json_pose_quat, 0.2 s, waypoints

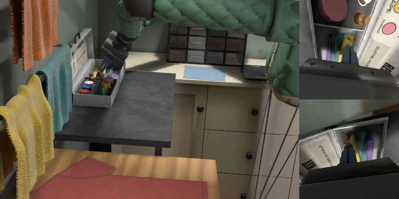R 833 -380 70, 57 1 -82, -82 -2 -57, 3. L 831 -240 68, 56 1 -83, 83 1 56, 2. Base. Camera 476 1702 708, 7 -93 -37, -100 -9 4
{"right": {"position": [0.833, -0.380, 0.070], "rotation": [0.214, -0.682, 0.668, -0.208], "gripper": 0.003}, "left": {"position": [0.831, -0.240, 0.068], "rotation": [0.208, 0.671, 0.680, 0.209], "gripper": 0.002}, "base": [0.000, 0.000, 0.000]}

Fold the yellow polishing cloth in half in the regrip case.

{"right": {"position": [0.818, -0.381, 0.060], "rotation": [0.212, -0.682, 0.669, -0.207], "gripper": 0.002}, "left": {"position": [0.816, -0.241, 0.058], "rotation": [0.208, 0.671, 0.680, 0.210], "gripper": 0.003}}
